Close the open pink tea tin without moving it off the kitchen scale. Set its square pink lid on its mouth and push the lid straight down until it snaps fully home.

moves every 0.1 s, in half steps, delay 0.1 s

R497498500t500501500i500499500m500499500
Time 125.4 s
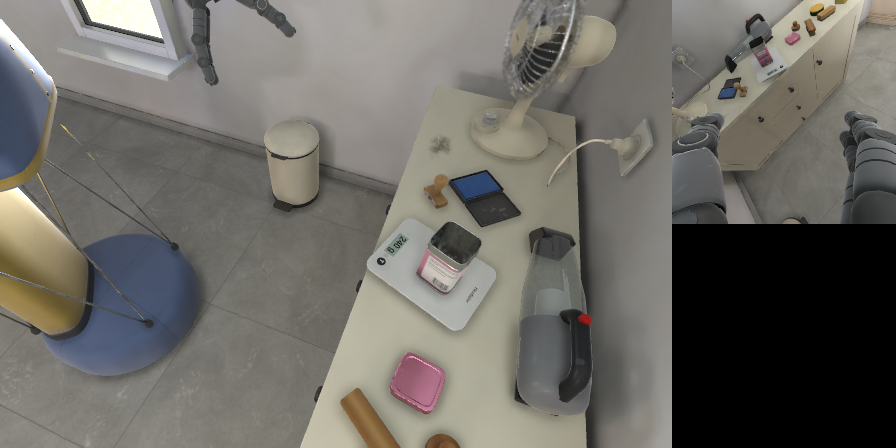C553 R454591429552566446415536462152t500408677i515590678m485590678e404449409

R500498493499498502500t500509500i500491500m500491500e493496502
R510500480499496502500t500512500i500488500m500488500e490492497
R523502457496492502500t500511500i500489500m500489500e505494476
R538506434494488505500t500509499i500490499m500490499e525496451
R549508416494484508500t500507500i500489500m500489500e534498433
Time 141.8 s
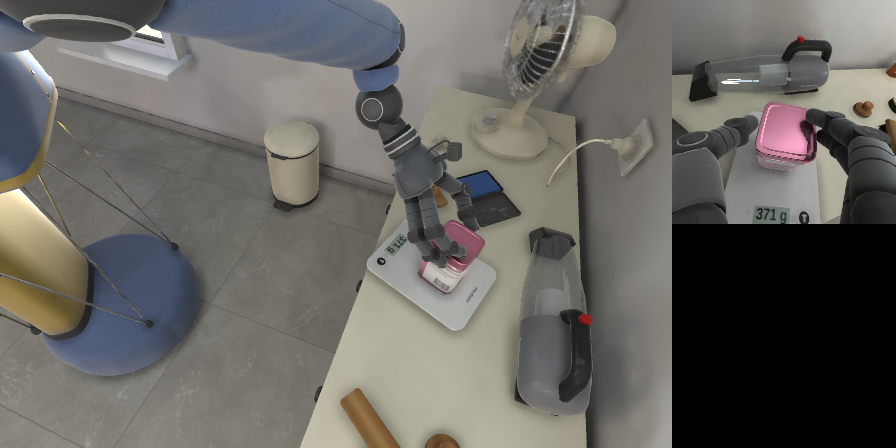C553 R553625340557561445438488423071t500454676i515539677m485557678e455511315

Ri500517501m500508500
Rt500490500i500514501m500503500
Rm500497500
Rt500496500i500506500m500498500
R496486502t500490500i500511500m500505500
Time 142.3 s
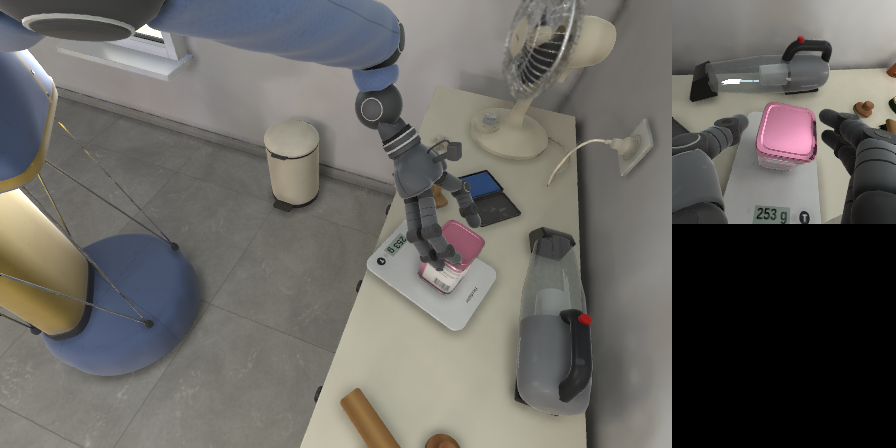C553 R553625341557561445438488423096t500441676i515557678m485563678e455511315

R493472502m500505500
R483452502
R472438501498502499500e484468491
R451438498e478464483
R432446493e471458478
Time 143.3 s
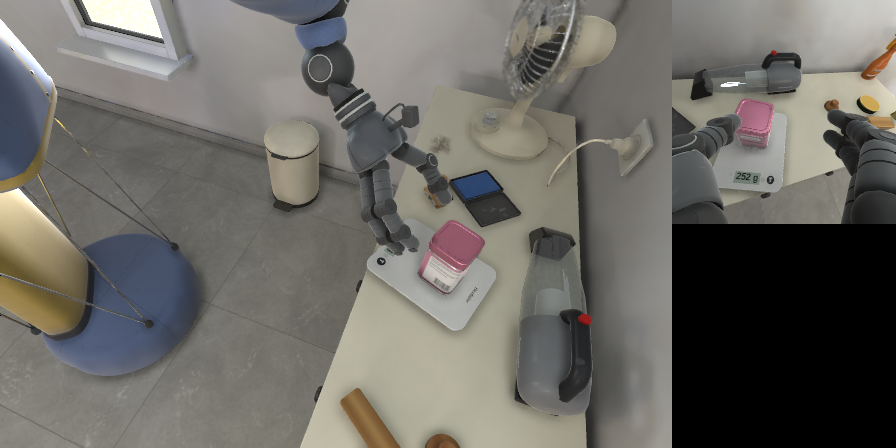C553 R530606337558560445438489422113t500431676i515567678m485567678e443490308

R488496499e500500497
Re501504498
R496496502500500500500
hold
hold
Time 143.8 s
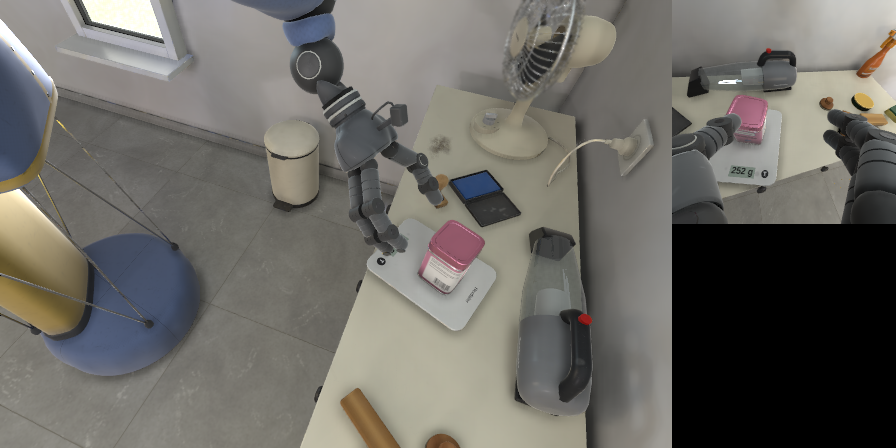C553 R528606337557560444438488423113t500431676i515567678m485567678e442490308

hold
R499498502
hold
hold
hold
hold
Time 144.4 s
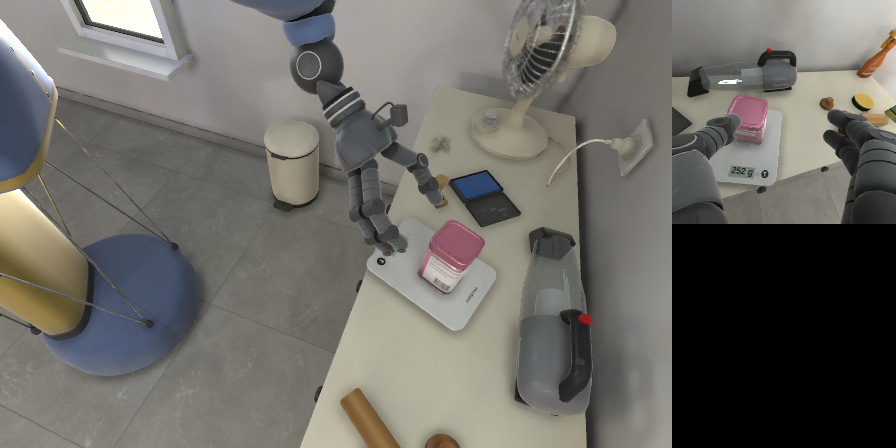C553 R529606337557560444438488423113t500431676i515567678m485567678e443490308

hold
hold
hold
hold
hold
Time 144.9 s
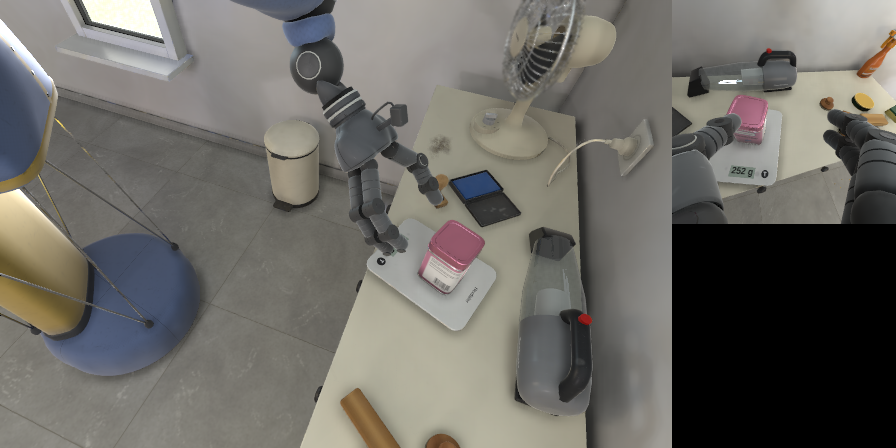C553 R529606337557560444438488423113t500431676i515567678m485567678e443490308

done
